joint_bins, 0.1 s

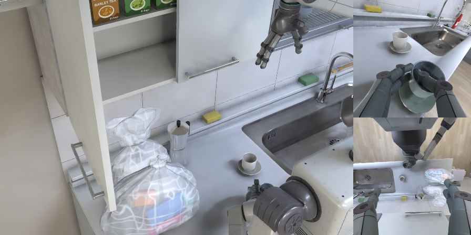R joints 157 9 -99 73 154 -110 -19, 340 14 777, 0 0 -100, 0 100 0, 126, tips 0 -75 146, 12 74 147, -12 74 147. L joints -12 21 -33 108 -147 27 -105, 374 -53 88, 59 -65 -47, -67 -73 16, 0, tips 0 9 145, 12 -5 146, -12 -7 146. Torso joints 439. Camera -436 845 1440, 66 -40 -64, -51 -86 1

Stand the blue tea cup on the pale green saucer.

128 128 128 128 128 128 128 255 128 128 128 128 128 128 128 128 128 128 128 128 129 128 129 128 0 128 128 128 128 128 128 128 128 128 128
